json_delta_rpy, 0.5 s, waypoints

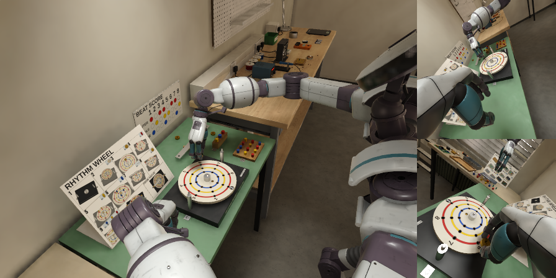R 761 -90 116, 1 -1 -100, -8 100 -1, 18, tips 21 39 153, 34 78 154, 9 77 154. L 598 388 215, 1 0 -100, -42 91 0, 42, tips 22 -27 153, 34 -89 154, 9 -89 154. Base. Camera 246 748 923, 39 -70 -60, -89 -46 -4

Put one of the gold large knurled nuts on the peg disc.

{"right": {"position": {"x": -67.1, "y": 66.4, "z": 8.8}, "rotation": {"roll": 0.0, "pitch": 0.6, "yaw": 19.1}, "grip": 0.03, "thumb": {"thumb_x": 1.3, "thumb_y": 14.9, "thumb_z": -3.8}, "index": {"index_x": -1.3, "index_y": -7.9, "index_z": -2.2}, "middle": {"middle_x": -0.3, "middle_y": -7.0, "middle_z": -2.5}}, "left": {"position": {"x": -0.1, "y": 0.0, "z": 0.0}, "thumb": {"thumb_x": 0.1, "thumb_y": 0.1, "thumb_z": 0.0}, "index": {"index_x": 0.0, "index_y": 0.1, "index_z": 0.0}, "middle": {"middle_x": 0.0, "middle_y": -0.6, "middle_z": 0.1}}, "base": {"forward": 0.2, "left": 0.2, "turn_left": 0.0}}
